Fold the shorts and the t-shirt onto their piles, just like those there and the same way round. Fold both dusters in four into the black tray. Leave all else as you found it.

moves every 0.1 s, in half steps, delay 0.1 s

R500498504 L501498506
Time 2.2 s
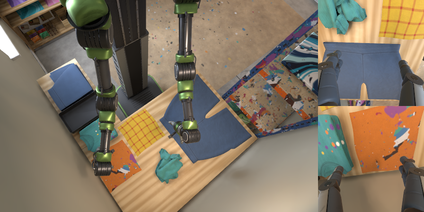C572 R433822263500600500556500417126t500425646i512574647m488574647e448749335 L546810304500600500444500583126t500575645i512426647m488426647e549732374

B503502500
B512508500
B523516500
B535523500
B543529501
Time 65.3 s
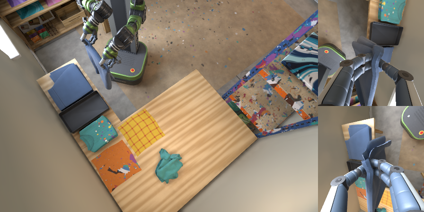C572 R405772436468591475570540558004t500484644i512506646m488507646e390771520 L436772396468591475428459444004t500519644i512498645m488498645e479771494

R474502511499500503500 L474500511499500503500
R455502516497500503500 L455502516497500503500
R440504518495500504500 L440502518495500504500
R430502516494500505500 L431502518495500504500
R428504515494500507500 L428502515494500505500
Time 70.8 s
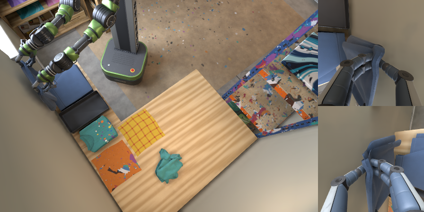C572 R312779398449577461559564549004t500484644i512506646m488506646e369769511 L343779358449576460440436453004t500519644i512499645m488498645e436735456

hold
hold
hold
hold
hold
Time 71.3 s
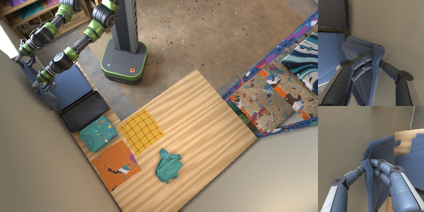C572 R312779398449577461559564549004t500484644i512506646m488506646e369769511 L343779358449576460440436453004t500519644i512499645m488498645e436735456

hold
hold
hold
hold
hold
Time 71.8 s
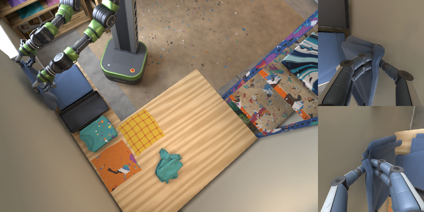C572 R312779398449577461559564549004t500484644i512506646m488506646e369769511 L343779358449576460440436453004t500519644i512499645m488498645e436735456

hold
hold
hold
hold
hold
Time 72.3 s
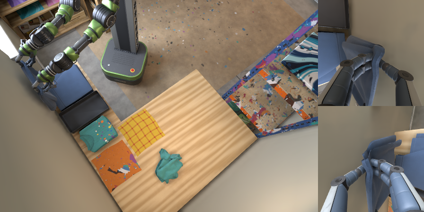C572 R312779398449577461559564549004t500484644i512506646m488506646e369769511 L343779358449576460440436453004t500519644i512499645m488498645e436735456

hold
hold
hold
hold
hold
